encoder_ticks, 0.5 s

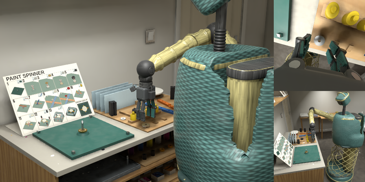R joints 107 34 72 131 96 74 -94, 506 -19 69, -1 0 -100, 14 -99 0, 60. Torso joints 614. Base. Camera -879 1062 731, 77 -57 -29, -60 -80 -1
3269,2435,2865,3540,3140,2894,978,60,614,0,0,2048

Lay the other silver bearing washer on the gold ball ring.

3244,2426,2837,3536,3097,2873,989,60,614,0,0,2048
